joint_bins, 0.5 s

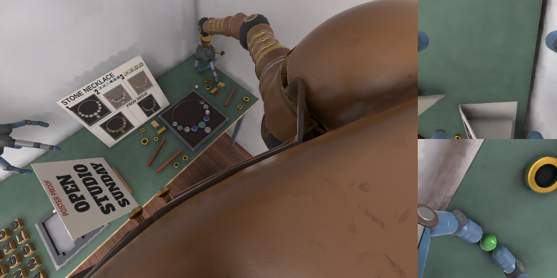R joints 43 78 -116 40 103 -64 -87, 801 -567 0, 0 0 -100, 10 99 0, 25, tips 0 -22 162, 144 0 160, 0 22 162, -142 0 161. L joints 60 72 -84 84 82 -88 -111, 737 418 168, 2 -20 -98, 68 72 -13, 190, tips 0 105 179, 105 0 179, 0 -105 179, -105 0 179. Torso joints 451. Base. Camera 84 -35 811, 31 -25 -92, -61 -79 0

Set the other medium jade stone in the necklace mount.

129 128 128 129 128 128 129 19 128 132 128 127 128 129 127 124 128 128 128 128 128 128 128 128 128 128 128 248 128 128 128 128 128 128 128 128 128 128 128 128 128 128 128 128
